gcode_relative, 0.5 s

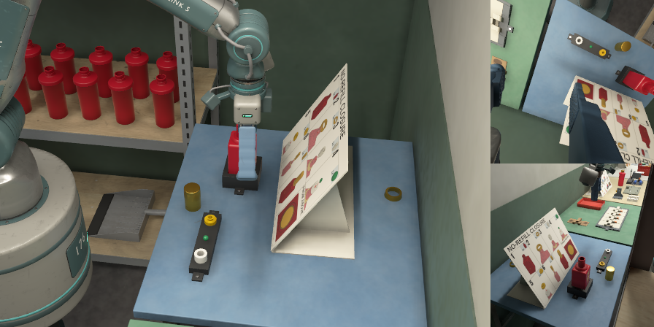R 531 8 1135, 0 0 -100, 0 100 0, 90. Base. Camera 535 -1019 1955, -1 77 -64, 100 1 0

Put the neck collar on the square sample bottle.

G91 G1 X-0.8 Y-2.4 Z0.2 A0.1 B0.0 C0.0 S90.0
M100 (base) 13.5 18.8 0.0
